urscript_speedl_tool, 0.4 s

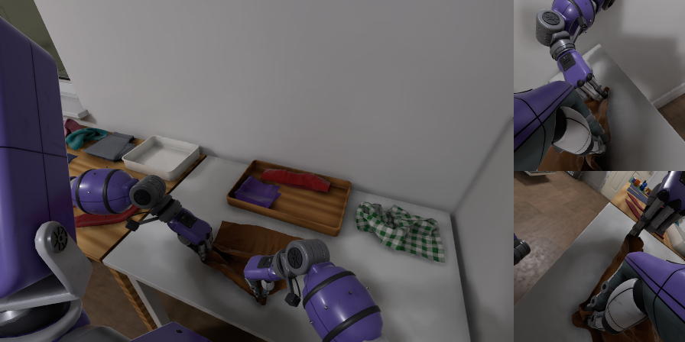R -14 671 358, -1 100 1, -91 -1 41, 0, tips 15 35 125, 24 46 124, 8 48 126, -10 40 61. L -167 616 430, 12 99 -5, -92 13 37, 0, tips 9 -43 125, 17 -50 125, 7 -45 63, -10 -43 56. Base. Camera 1468, -2 61 79, 100 3 0

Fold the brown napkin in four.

speedl(in_tool([-0.001, -0.002, -0.016, -0.01, 0.00, 0.00]), a=5) # right
rq_move(255) # right
set_thumb([0.000, 0.000, 0.000]) # right
set_index([0.000, 0.000, 0.000]) # right
set_middle([0.000, 0.000, 0.000]) # right
set_ring([0.000, 0.004, -0.010]) # right
speedl(in_tool([0.000, 0.000, 0.000, 0.00, 0.00, 0.00]), a=5) # left
rq_move(255) # left
set_thumb([0.000, 0.000, 0.000]) # left
set_index([0.000, 0.000, 0.000]) # left
set_middle([0.000, 0.000, 0.000]) # left
set_ring([0.000, 0.000, 0.000]) # left
set_base([0.000, 0.000, 0.000])
